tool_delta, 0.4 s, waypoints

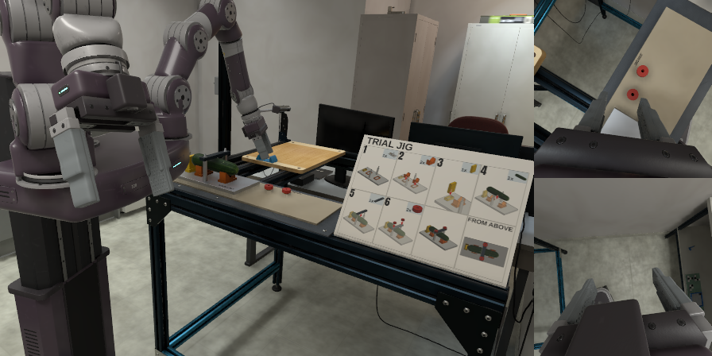R -148 150 408, 30 88 -36, -50 -17 -85, 94. L 13 341 1338, 41 91 -1, -23 9 -97, 50. Base. Camera 477, 1 31 95, 100 -4 0

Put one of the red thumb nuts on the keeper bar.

R500500500 L550523542484474540500 B500500500
